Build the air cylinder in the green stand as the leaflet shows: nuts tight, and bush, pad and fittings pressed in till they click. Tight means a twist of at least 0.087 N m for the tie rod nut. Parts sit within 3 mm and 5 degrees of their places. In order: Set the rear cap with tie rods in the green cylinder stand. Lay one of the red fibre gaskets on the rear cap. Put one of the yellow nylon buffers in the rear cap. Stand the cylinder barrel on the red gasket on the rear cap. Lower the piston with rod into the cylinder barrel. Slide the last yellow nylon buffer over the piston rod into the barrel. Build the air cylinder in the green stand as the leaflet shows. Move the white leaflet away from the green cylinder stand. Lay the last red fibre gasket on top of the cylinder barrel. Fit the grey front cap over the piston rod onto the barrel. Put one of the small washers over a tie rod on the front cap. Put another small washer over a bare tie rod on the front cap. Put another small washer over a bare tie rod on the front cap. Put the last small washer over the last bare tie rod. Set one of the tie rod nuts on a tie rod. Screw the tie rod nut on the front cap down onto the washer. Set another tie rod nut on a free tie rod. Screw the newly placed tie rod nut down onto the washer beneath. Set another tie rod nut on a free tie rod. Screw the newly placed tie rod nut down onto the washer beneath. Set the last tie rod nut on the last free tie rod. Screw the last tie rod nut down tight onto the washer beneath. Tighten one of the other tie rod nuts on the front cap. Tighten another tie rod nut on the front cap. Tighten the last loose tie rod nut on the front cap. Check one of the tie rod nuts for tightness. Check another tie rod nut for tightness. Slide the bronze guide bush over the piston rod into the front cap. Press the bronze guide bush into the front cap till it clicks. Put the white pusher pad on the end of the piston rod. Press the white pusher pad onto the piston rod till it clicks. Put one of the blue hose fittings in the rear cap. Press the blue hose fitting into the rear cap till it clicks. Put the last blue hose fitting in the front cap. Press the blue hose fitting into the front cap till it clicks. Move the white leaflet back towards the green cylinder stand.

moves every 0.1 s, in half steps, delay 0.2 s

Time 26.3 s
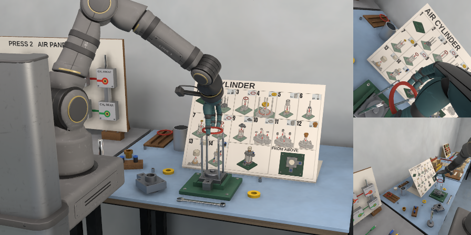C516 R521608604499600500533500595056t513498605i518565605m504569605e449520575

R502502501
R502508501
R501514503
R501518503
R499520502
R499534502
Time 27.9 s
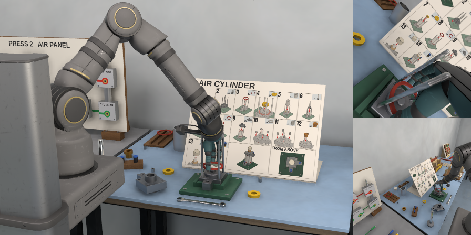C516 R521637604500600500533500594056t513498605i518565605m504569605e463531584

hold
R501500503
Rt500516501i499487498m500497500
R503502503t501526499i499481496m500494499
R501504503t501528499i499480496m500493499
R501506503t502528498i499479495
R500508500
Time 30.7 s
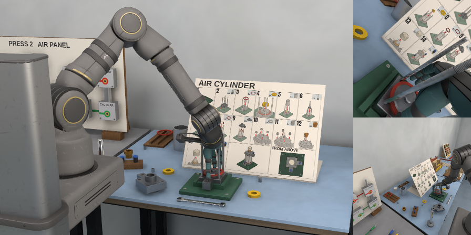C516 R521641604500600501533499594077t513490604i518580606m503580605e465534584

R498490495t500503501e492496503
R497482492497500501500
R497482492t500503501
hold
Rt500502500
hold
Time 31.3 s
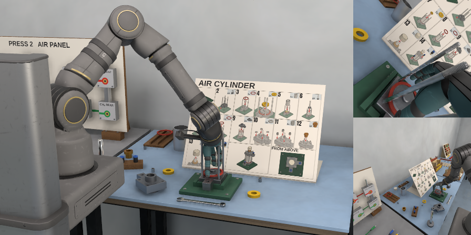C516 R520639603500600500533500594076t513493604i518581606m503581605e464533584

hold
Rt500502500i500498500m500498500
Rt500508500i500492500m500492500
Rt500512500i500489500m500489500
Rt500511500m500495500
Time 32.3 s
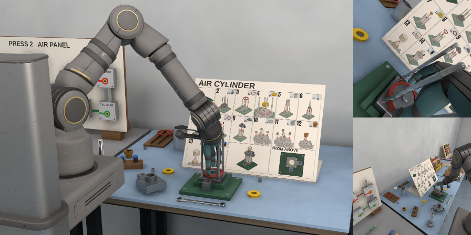C516 R520639603500600499533501594051t513507605i518570606m503571606e464533584

Rt500499500i500501500m500500499
hold
Rm500501500
hold
R500504500
R500510500
R500514500
R500514500
R500518500
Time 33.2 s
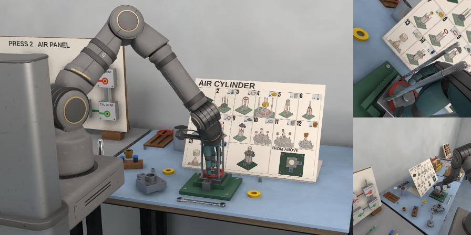C516 R520639603500600499533501594047t513509605i518569606m503570605e464533585

R500520500
Ri500501500
R500514500
hold
Rt500501500
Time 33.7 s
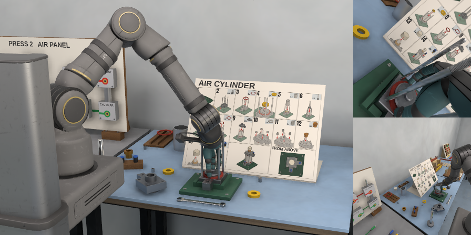C516 R520641603500600500533500594048t513509605i518569606m503569605e465534585

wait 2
R500494500t500499500i500503500m501503502
R500474500m501504502
R500438500i500503499
R500406500t500499500i500501500m500501500
R500386500i500499500m499500499
R500380500i500499500m499499499
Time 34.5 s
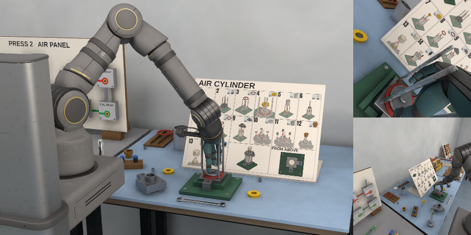C516 R520635603500600499533501594052t513508604i518572605m504573606e463532584

R501388503
R498402504
R492426509500496500500
R478446521500490500500
R451466544499478502500
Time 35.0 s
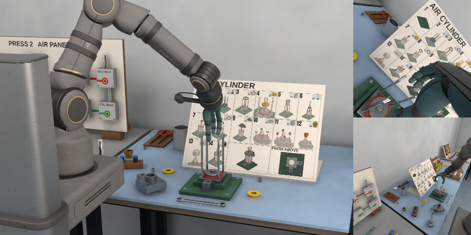C516 R520611603500600499533501594052t513507604i518571605m503572605e451521576

R423482567501466503500
R405502583501458503500
R399520589502454501500
R399540587500456500500e486504527
R406558582500458500500
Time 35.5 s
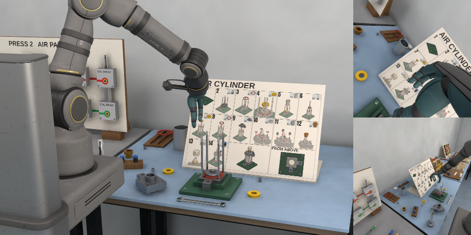C516 R507606615500600500513500599052t513507604i518571605m503572605e444517571

R421582568500466500500
R438602554502472501500
R462618534
R480620515
R494606504500498500500
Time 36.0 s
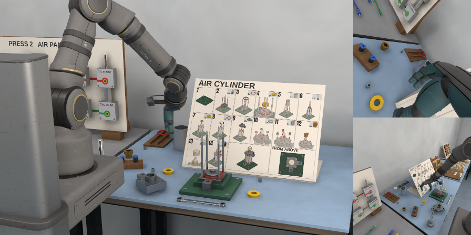C516 R489622630500600500486500599052t513507604i518571605m503572605e444520580

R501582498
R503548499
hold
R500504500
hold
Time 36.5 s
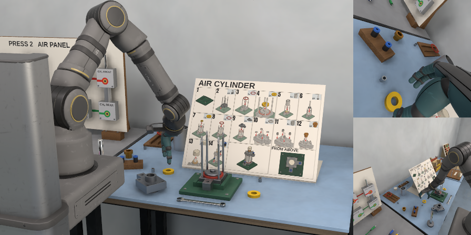C516 R487640631499600500484500599052t513507604i518571605m503572605e452530591

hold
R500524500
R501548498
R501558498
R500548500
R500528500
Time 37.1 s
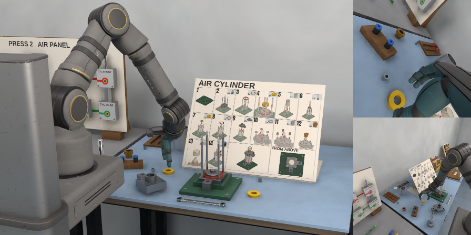C516 R487644631500600500484500599052t513507604i518571605m503572605e454532593

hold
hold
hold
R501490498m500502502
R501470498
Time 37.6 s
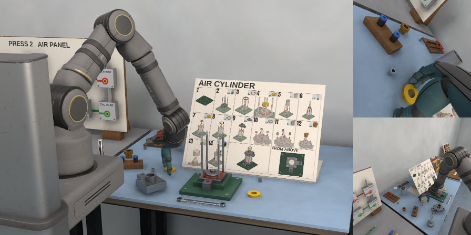C516 R487649631500600501484499599051t513507604i518571605m503571604e456536595

R501448498m501502502
R501438503m501500500
R504452515m500499500e474476489
R510474528
R510492528
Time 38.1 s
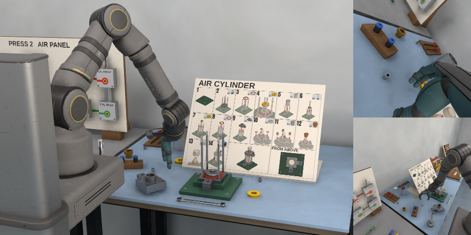C516 R487642631500600500484500599052t513507604i518571605m504573606e453531592

hold
hold
hold
R508492517500508500500
R517486536500516500500
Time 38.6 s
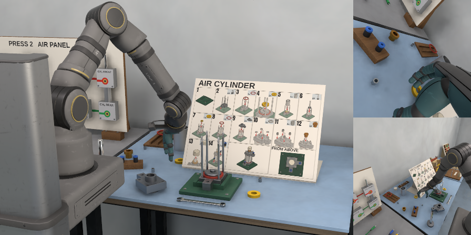C516 R488639635500600500484500599052t513507604i518571605m503572606e451531592

R530486567500528500500
R537494586501534498500
R537506586501534498500
R531514570501528498500
R519512543500518500500
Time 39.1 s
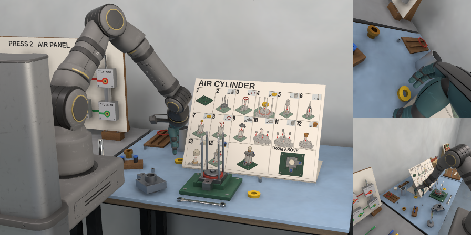C516 R493637646500600500500500600052t513507604i518571605m503572606e450532594

R508506521
hold
hold
R501520498
R501538498
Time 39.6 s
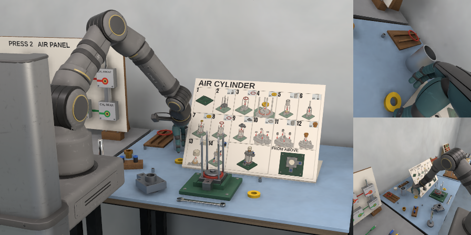C516 R496639653500600500510500599052t513507604i518571605m503572606e451536599

R503552499
R502548501
R502540501
R501530498
R500518500
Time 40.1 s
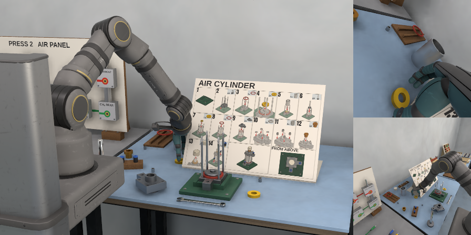C516 R497647653500600500510500599052t513507604i518571605m503572606e453540601

R500508500
hold
hold
R500502500500500500500t500503500i500497500m500497500
Rt500505500i500495500m500495500
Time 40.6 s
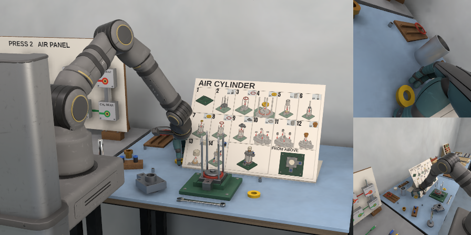C516 R497650653500600500510500599052t513507604i518571605m503571605e454543602

Ri500495500
Rt500505500i500495500m500495500
Ri500495500m500495500
R501502498t500504500i500495500m500495500
Rt500504500i500495500m500495500
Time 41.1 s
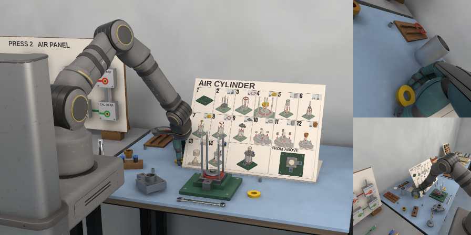C516 R497650653500600500510500599043t513511605i518566605m503567605e454543602

Rt500505500i500495500m500495500
R500502500i500496500m500495500
Rt500505500i500496500m500495500
Rt500505500i500496500m500495500
Rt500506500i500495500m500495500
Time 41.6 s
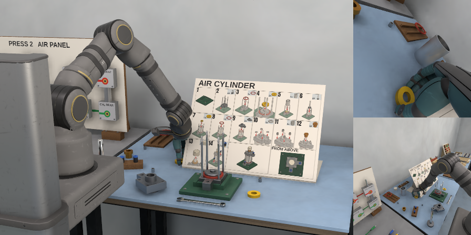C516 R497650653500600500510500599033t513513605i518559605m503559605e454543602

Rt500502500i500499500m500499500
Rt500507499i500498499m500499499
Rt501512498i500495499m500498499
Rt501515497i500493498m500496498
hold
Rt501514498i499491498m500495499
hold
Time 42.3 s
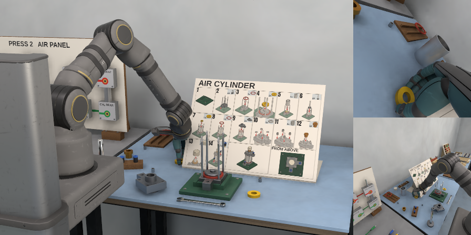C516 R497650653500600500510500599029t513515605i518557605m503557605e454543602

hold
R500486500t501514497
R500468500
R500440500
R500416500e468452478
